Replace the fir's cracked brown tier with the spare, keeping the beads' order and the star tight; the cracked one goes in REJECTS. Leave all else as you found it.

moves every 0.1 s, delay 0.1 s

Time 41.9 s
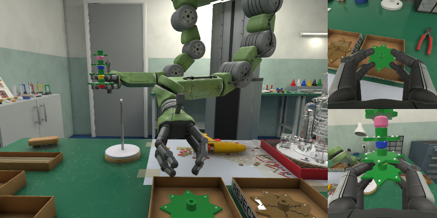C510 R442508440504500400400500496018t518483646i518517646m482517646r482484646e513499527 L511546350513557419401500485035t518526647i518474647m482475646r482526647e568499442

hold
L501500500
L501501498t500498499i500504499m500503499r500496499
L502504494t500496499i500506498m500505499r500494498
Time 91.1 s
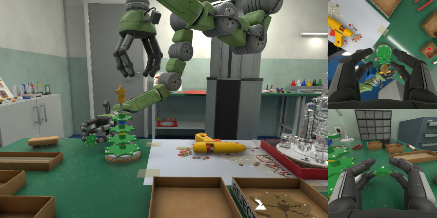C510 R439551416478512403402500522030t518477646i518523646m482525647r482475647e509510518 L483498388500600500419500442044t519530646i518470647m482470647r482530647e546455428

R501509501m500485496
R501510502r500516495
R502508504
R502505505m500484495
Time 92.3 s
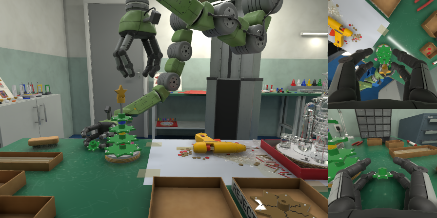C510 R439557418478512403402500522050t518466646i518533646m482526645r482474645e508510517 L483498387500600500419500442044t519530646i518470647m482470647r482530647e546455428

Rm500503501r500497501
Rm500504501r500496501
Rm500505501r500494501
Rm500505501r500495501
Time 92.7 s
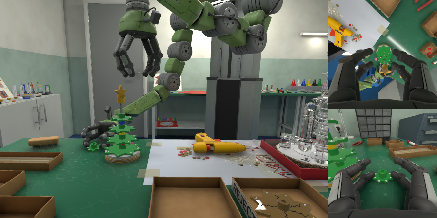C510 R439557418478512403402500522052t518466646i518534646m482529645r482472645e508510517 L483498388500600500419500442044t519530646i518470647m482470647r482530647e546455428

Rr500496501
hold
hold
R501494503t500505500i500495500m500496500r500505500 L500500503500504500500t500495500i500506500m500505500r500494500
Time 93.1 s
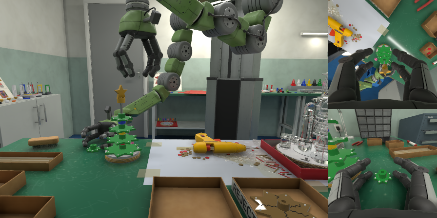C510 R439557418478512403402500522052t518466646i518534646m482533646r482466646e508510517 L483498388500600500419500442044t519530646i518470647m482470647r482530647e546455428

R502489506r500505500 L497500505500510500500
R505483511t501500500i500499500m500499500r500501500 L494500508500518500500t500495500i500506500m500505500
R509480515499498500500t500504499i500494499m500493499r500506499 L491500511500524501500t500498500i500503499m500503499r500496499
R517483517497495500500t500501500i500499500m500498500r500501500 L490501513500527501500t500494499i500509498m500509498r500491498
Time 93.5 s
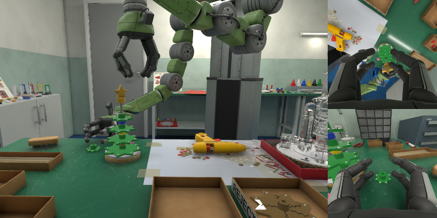C510 R440552421478512403402500522045t518469646i518530646m482531646r482470646e511511520 L481498390500600500410500457033t519525646i518476647m482475647r482524647e545454429

R524489517496492500500t500503500i500496500m500496500r500504500 L490501513500528500500t500499500i500503499m500503499r500497499
R529495517495490500500t500500501i500501501m500501501r500499501 L489501513500528500500t500495499i500507498m500507498r500493498e492498504
R529497516494489501500 L489501513500528501500t500501501i500496501m500498501r500504501e492500503
R530499515494489501500m500502500 L489501512500528501500e493499504
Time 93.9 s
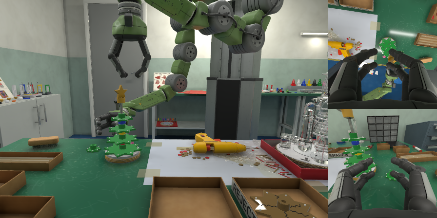C510 R450548428489507401401501511040t518472647i518528647m482528647r482472647e518512525 L476499395500600500400500496022t519521646i518482645m482481645r482518645e543453431

R528497514495490500500i500501500r500499500 L489500512500528501500e493499504
R523498511496492500500e503499502 L490500512500528500500t500501500m500498501e491501503
R516498507497494500500 L491502513500528500500
R509499503 L490500513500528501500
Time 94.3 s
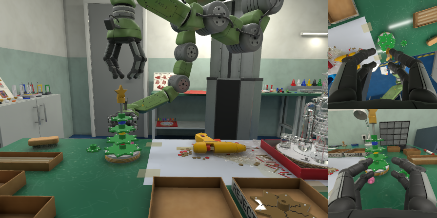C510 R461548433502501400400500498041t518471647i518529647m482529646r482471647e521513528 L472499400500600500406500535029t519523647i518477646m482478647r482523647e540453433

Re499499500 L490501512500526501500e492501503
L492500509500521500500e492502502
L495500506500514500500
L499499503500507500500
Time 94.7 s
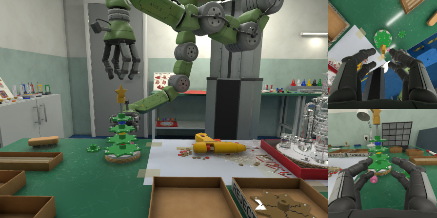C510 R462548434503500400400501497042t518471647i518529647m482529646r482471647e521513528 L467500404500600500424500564029t519523647i518477647m482477647r482523647e537453434

hold
hold
hold
R504501495t500502500i500498500m500498500r500502500 L501503500501500501500
R507503487500499501500t500504499i500495499m500496499r500505499 L501506499501501501500
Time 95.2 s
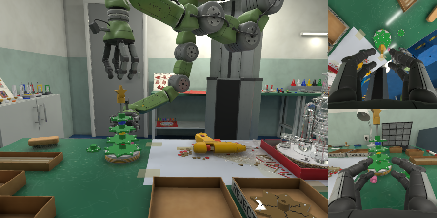C510 R462548434504500400400500496042t518471647i518529647m482529646r482471647e521513528 L467500405500600500426500567029t519523647i518477647m482477647r482523647e537453435

R510505477t500501500i500498500m500498500r500502500 L502508499
R511506468t500503499i500495499m500496499r500505499 L502507499500501500500t500497500i500503500m500503500r500497500
R510505464t500507499i500491498m500491499r500509498 L502509500t500498499m500503499r500497499
R506502463t500501500i500499500m500499500r500501500 L501510500t500494498i500508497m500509497r500491497
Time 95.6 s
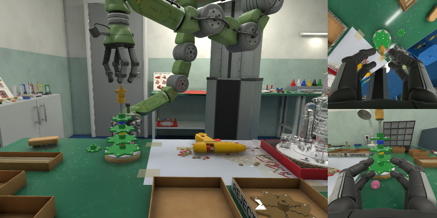C510 R465550425505500400400500495036t518474646i518526646m482526646r482474646e519513526 L467503404500600501427499568028t519522647i518478647m482478647r482522647e537455434

R504500464i500502501m500501501r500498501 L501511500t500497500i500503500m500503500r500497500
R503500467t500498501i500502501m500502501r500498501 L501510500t500497500i500504499m500505499r500496499
R502503475504500500500t500501501m500500501 L502509500t500501501i500499501m500499501r500501501
R501506485507500500500 L502508501t500499500i500502500m500503500r500498500
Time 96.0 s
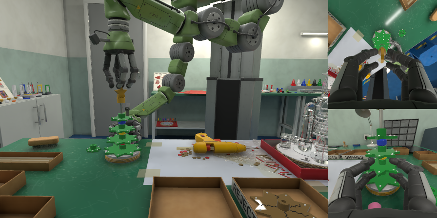C510 R467551410505500400400500495032t518476646i518524646m482524646r482476646e513511518 L467507404500600501427499568019t519518646i518483646m482483646r482517646e537458434

R502509494506500501500t500501500m500499500 L502507501t500501501i500499501m500498501r500502501
R503509500 L501506501t500498501i500501501m500501501r500500501
R503509503 Lt500496501i500503501m500503501r500497501
Lt500494500i500504500m500504500
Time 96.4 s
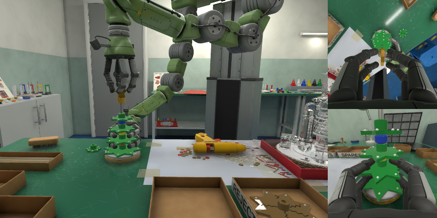C510 R467552406504506400400499496030t518477647i518523646m482523647r482477646e512511516 L467510405499600501427499568019t519518647i518483646m482484646r482517646e538460435

Lt500494500i500505500m500505500r500495500
R503508502m500499500 Lt500494500i500505500m500506500r500494500
Lt500494500i500505500m500505500r500495500
L501500500t500500499i500505500m500503500r500495500
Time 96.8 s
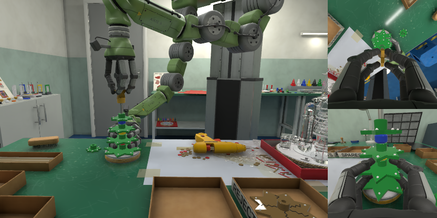C510 R467553406504506400400499496030t518477647i518523646m482523647r482477646e511511515 L467511404499600501427499568007t519511647i518488647m482489647r482512647e537460434

Rr500500501 Lt500496498i500503498m500504498r500497498
Lt500491496i500509496m500511495r500491496
Lt500487495i500515493m500516493r500485493
Lt500486494i500516492m500518492r500483492
L501500499500496500500i500516492
Rm500499500 L501500499500491500500
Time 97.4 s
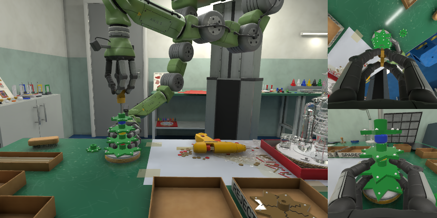C510 R467553406504506400400499495030t518477647i518523646m482523647r482477647e511511515 L467511405499600501427499568003t519509647i518490646m482490647r482509646e537460434

Rr500501500 L501499499500487500500r500485493
L501499499500484500500
L501499499500482500500
L501499499500482500500i500514494m500519491r500487494
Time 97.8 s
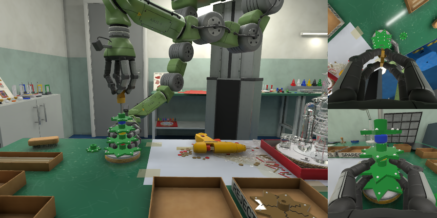C510 R467553406505506400400499495030t518477647i518523646m482523647r482477647e511511515 L467511405499600501417499556003t519510647i518491646m482489647r482508646e537461434

L501499499500482500500
L501499499500481500500
L501500499500480500500
L501500499500479500500
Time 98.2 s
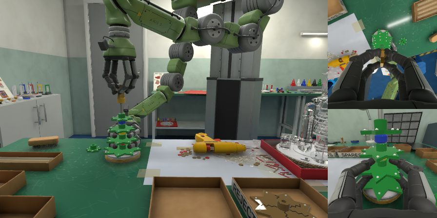C510 R467553406505506400400499495030t518477647i518523646m482523647r482477647e511511515 L467511404499600500406499533003t519510647i518491646m482490647r482509646e537462434

Rr500501499 L501500499500474500500
L501500499500468500500i500515493r500485493
L501499500500465500500
Rr500501500 L501499499500467500500t500490496i500512495m500514494r500488495
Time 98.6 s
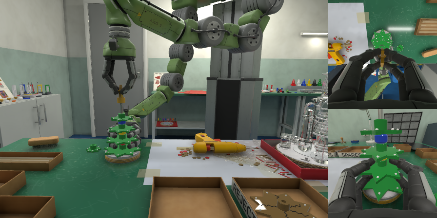C510 R467553406504506400400499495030t518477647i518523646m482523647r482477646e511511515 L467511404499600500400499497003t519509647i518491646m482490647r482509646e537464434

L501500499500479500500t500497498i500504498m500505498r500496498
Lt500501500i500499500m500499500r500501500
Lt500501500i500499500m500499500r500501500
Lt500501500i500498500m500498500r500501500
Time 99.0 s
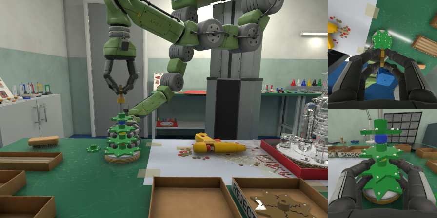C510 R467553406504506400400499496030t518477647i518523646m482523647r482477646e511511515 L467511404499600500406499466005t519511647i518490647m482489647r482510647e537466434

Lt500502500i500498500m500498500r500502500
Lt500506500i500495500m500495500r500506500
Lt500510499i500489500m500490500r500511500
Lt500514499i500485500m500486500r500515500
Lt500513500i500486500m500486500r500514500
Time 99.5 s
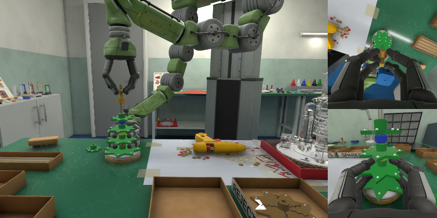C510 R467553406504506400400499496030t518477647i518523646m482523647r482477646e511511515 L467511404499600500406499467017t519517647i518484647m482484647r482516647e537466434

Lt500508500
hold
Rr500501501 Li500498500
hold
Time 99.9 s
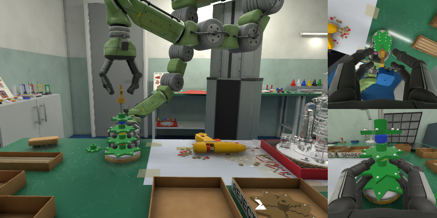C510 R467553406504506400400499496030t518477647i518523646m482523647r482477647e511511515 L467511404499600500406499467043t519530647i518471647m482470647r482530647e537466434

hold
hold
hold
Rm500498499
hold
Rr500501500
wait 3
Rr500501499
L500500499
Rm500498500
L500500499
hold
hold
L487499516500502500500
L474499529500505500500
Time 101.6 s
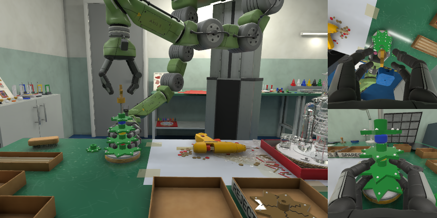C510 R467553406504506400400499495030t518477647i518523646m482523647r482477646e511511515 L467511404499600500406499467043t519530647i518470647m482470647r482530647e537466434

Rr500501500 L466499523500507500500
L467499502500508500500
L476498478500508501500
Rr500501501 L489499461500508501500
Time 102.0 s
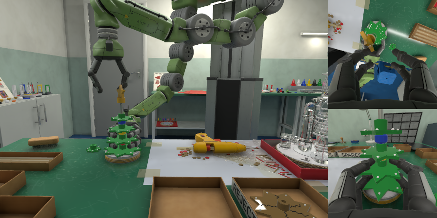C510 R467553406504506400400499496030t518477647i518523646m482523647r482477646e511511515 L455511411500600500403500475047t519530647i518467647m482470647r482530647e527460436

L506500453500507501500i500504500
Rr500502500 L520500456500507501500i500502500
R504508503501500500500 L530500475500507501500i500501500
L533500497500508500500i500499500m500499500
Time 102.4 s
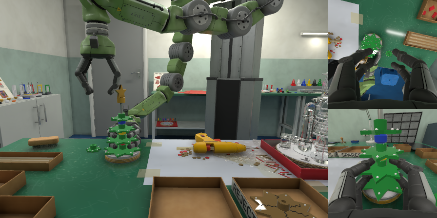C510 R467553406505506400400499495030t518477647i518523646m482523647r482476647e512511515 L455510396499600500401499485043t519530647i518471647m482471647r482530647e525454428

Rr500502500 L529501522500508500500m500497500
L520501541500508500500m500496500
L504501550500507499500m500496500
L489500549500507499500m500497500
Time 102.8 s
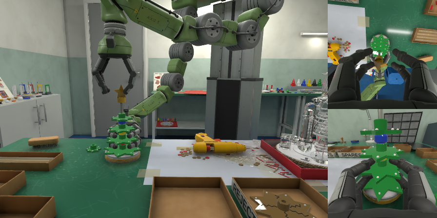C510 R467553406505506400400499495030t518477647i518523646m482523647r482477647e512511516 L466510401498600500400498496044t519530647i518470647m482471646r482530647e536463433

L475499532500507499500m500499500
L469500513501508500500m500501500
L470499487501508500500i500503499
L477500467500507500500i500505499
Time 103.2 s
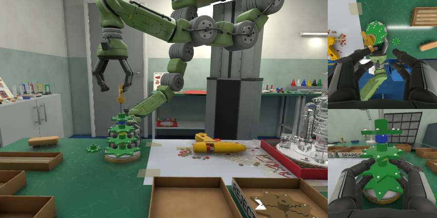C510 R467553406505506400400499495030t518477647i518523646m482524647r482478647e511511515 L458510415499600500400500507047t519530647i518466647m482469647r482530647e530461438

L491499454500507501500i500505499
L506500454500508501500
Rm500498499r500501499 L521500467500508501500i500500501
L531499486500507501500
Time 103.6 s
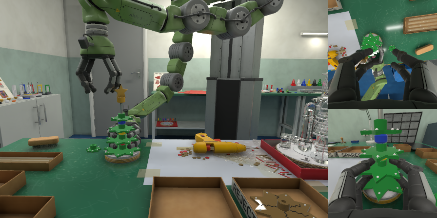C510 R467553406505506400400500495030t518477647i518523646m482523647r482477647e512511515 L453510400500600501402500517043t519530647i518471646m482471646r482530647e524452429

L535501512500507501500i500499500
L532501533500507500500m500496501
L520501547500508499500m500495501
Rr500501500 L505500550500508499500
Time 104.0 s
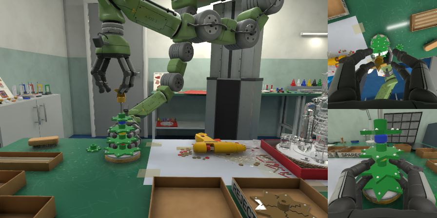C510 R467553405505506400400499495030t518477647i518523646m482523646r482477646e512511516 L465510402499600500404499528043t519530647i518471647m482471646r482530647e535461433

L487500539500507499500m500499500
L474501522501507499500m500501500
L467499497501507500500
Rr500500501 L468499476500507501500i500504500
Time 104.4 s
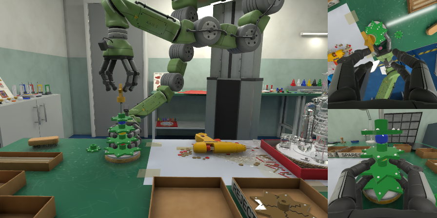C510 R467553406504506400400499495030t518477647i518523646m482523646r482478646e511511515 L462510417500600500407500538047t519530647i518467647m482469647r482530647e534462440

Rm500497500 L478499461500508501500
L491500455500508501500i500502500
L510499463500507501500i500500499
Rr500501500 L526499477500507501500i500499500e519508492
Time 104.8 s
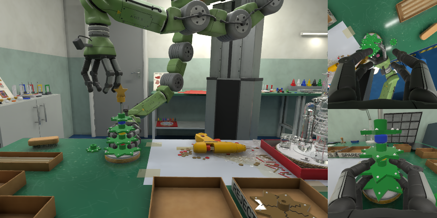C510 R467553406505506400400500495030t518477647i518523646m482523647r482477647e511511515 L452510405500600501412500547043t519530647i518471647m482471647r482530647e524451432

Re499500499 L537501500500508501500e532521506
L540501520500508501500m500496501
Rm500498499 L534502538500507500500
L520498545500507500500m500497500
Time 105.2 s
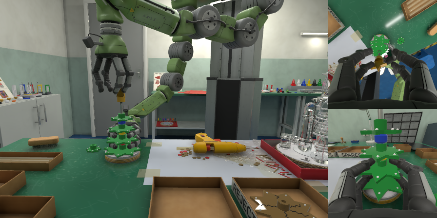C510 R467553406505506400400499495030t518477647i518523646m482523647r482477647e511511515 L464510403499600501418499557044t519530647i518470647m482471647r482530647e535458433

Rm500498499r500501499 L500499540500508499500m500499500
L483500529500508499500m500501500
L468501508501507499500
L462500488501507500500i500505500
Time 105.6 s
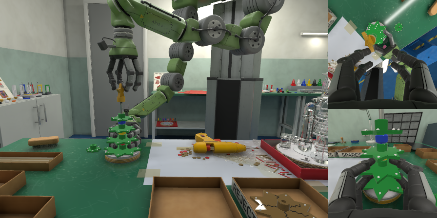C510 R467553406505506400400499495030t518477647i518523646m482524647r482478646e511510515 L466509418499600500424499565047t519530647i518466647m482469647r482530647e539461441

L466498470500507500500i500505499
Rr500499500e501501500 L478499461500508501500e476481477
Rm500498500 L499499462500508501500i500500499e494495480
L518499471500507502500i500499500m500499500
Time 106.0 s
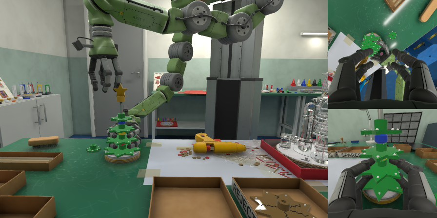C510 R467553405504506400400500495030t518477647i518523646m482522646r482477646e511510515 L453510409501600501431500572042t519530647i518472646m482471647r482530647e525451434

Rr500501500 L535500489500507501500m500497500
L542500505500507501500m500496500
L531500510m500495500
Rr500501501 L514500505500502500500i500499500
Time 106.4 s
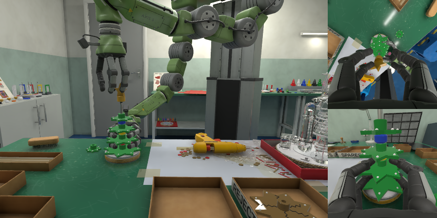C510 R467553405504506400400499496030t518477647i518523646m482522647r482477646e512511516 L463509403499600501439499579043t519530647i518471646m482471646r482530647e534458433

L502500501m500499500
Rm500498499 L499501500500500499500m500501500
hold
L501500499500504500500
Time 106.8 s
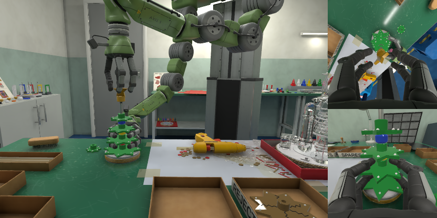C510 R467553406505506400400499495030t518477647i518523646m482523647r482477647e511511515 L466509405499600501440499580044t519530647i518470646m482469646r482530647e537459434

L502500499500511500500
L501501499500522499500
L501501499499530499500t500497500i500502500m500503500r500497500
Rr500499500 L500500498499535500500t500491500i500508500m500508500r500491500
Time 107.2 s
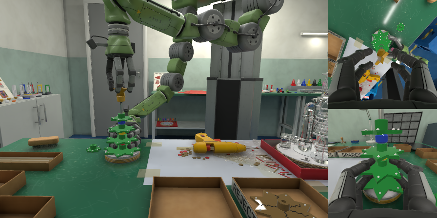C510 R467553406505506400400499495030t518477647i518523646m482523646r482478647e511511515 L467510405500600501454499589044t519530647i518470646m482470646r482530647e537458434

L501500499500534500500t500489500i500511500m500512500r500488500e500498500
L501500499500527500500t500497499i500503499m500503499r500496499
Rm500498500 L501500499500517500500t500494498i500509498m500509498r500491497
Rr500499499 L500500499500508500500t500495500i500503500m500503500r500496500
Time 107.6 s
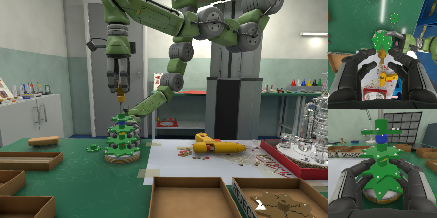C510 R467553406505506400400499495030t518477647i518523646m482523646r482477647e512511515 L467510404500600500497500600026t519521647i518478646m482478646r482521647e537457435

Lt500497501
Lt500497501i500502501m500502501r500498501
Lt500496500i500503500m500504500r500496500
Lt500495500i500504500m500504500r500495500
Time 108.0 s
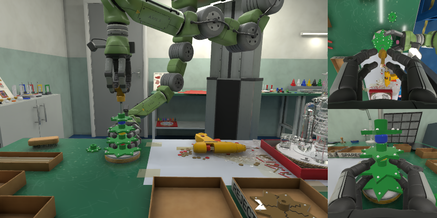C510 R467553405504506400400499496030t518477647i518523646m482523647r482477646e512511515 L467510404501600500504500600019t519517647i518481646m482482646r482517647e537456434

Rr500500501 Lt500495500i500504500m500504500r500495500
Lt500501500m500504500r500495500
Lt500501499i500504500m500504500r500495500
Li500504500m500504500r500495500
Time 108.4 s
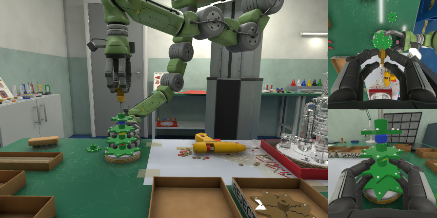C510 R467553406504506400400499496030t518477647i518523646m482523647r482477647e512511515 L467510404501600500504500600011t519513647i518486646m482486646r482511647e537457434

Li500504500m500499500r500495500
Li500504500m500499500r500500499
Lt500501500i500504500r500500499
Rm500499499 Li500504500
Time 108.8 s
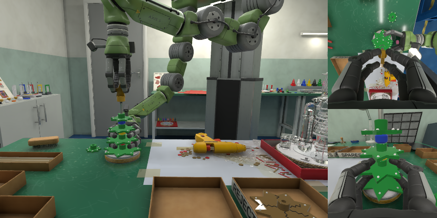C510 R467553406504506400400499496030t518477647i518523646m482523647r482477647e512511515 L467510404501600500504500600008t519514646i518490646m482487647r482509647e537456434

Li500504500
Lt500498500i500503499m500504499r500496499
Rm500499500 L501500500t500494498i500508496m500510496r500490496
Lt500490496i500514492m500516493r500484492
